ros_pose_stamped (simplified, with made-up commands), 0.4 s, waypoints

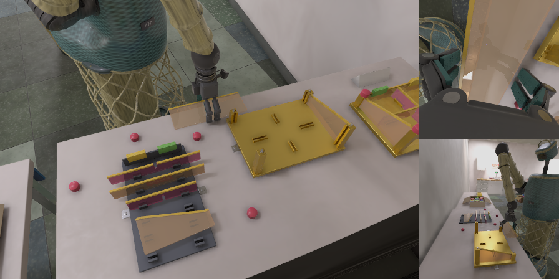R 499 -19 5, 5 -3 -100, 87 -49 6, 109. Base. Camera 953 -491 736, -40 42 -82, 74 68 -1
pose: {position: {x: 0.4992, y: -0.0193, z: 0.0053}, orientation: {x: 0.864, y: 0.503, z: 0.015, w: 0.027}}
gripper: {position: 0.1087}
base: {forward: 0.0000, left: 0.0000, turn_left: 0.000}

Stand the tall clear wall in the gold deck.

pose: {position: {x: 0.4942, y: -0.0176, z: 0.0131}, orientation: {x: 0.852, y: 0.496, z: 0.086, w: 0.147}}
gripper: {position: 0.1058}
base: {forward: 0.0001, left: 0.0000, turn_left: 0.000}
